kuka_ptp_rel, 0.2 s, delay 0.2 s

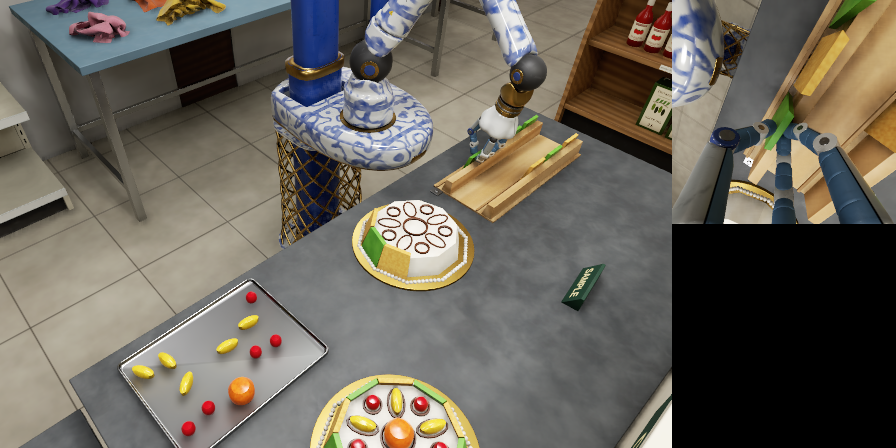R joints -41 25 -40 114 18 62 -9, 403 53 915, -25 0 -97, 97 -1 -25, 7, tips 0 -18 147, 6 4 148, -8 4 148. Torso joints 494. Base. Camera 931 -932 1675, -53 49 -69, 68 74 1

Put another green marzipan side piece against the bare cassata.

PTP_REL {A1 -0.63, A2 -1.73, A3 -0.60, A4 -0.90, A5 -1.37, A6 2.17, A7 1.16}
GRIP(0.0)
SET_thumb({thumb_x 0.0, thumb_y 1.2, thumb_z -0.1})
